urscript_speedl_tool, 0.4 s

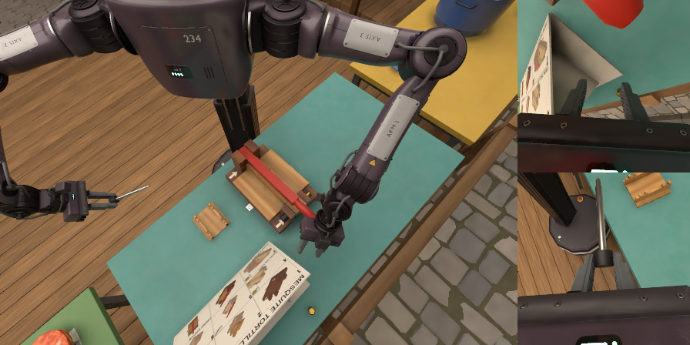R -525 700 222, 55 80 23, 38 0 -92, 25. L 94 764 71, -28 85 -45, 96 22 -17, 46. Base. Camera 880, -7 91 40, 100 8 0

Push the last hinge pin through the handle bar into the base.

speedl(in_tool([0.001, 0.001, 0.000, 0.00, 0.00, 0.00]), a=5) # right
rq_move(255) # right
speedl(in_tool([-0.126, 0.118, 0.182, 0.20, 0.25, 0.18]), a=5) # left
rq_move(149) # left
set_base([0.000, 0.000, 0.000])
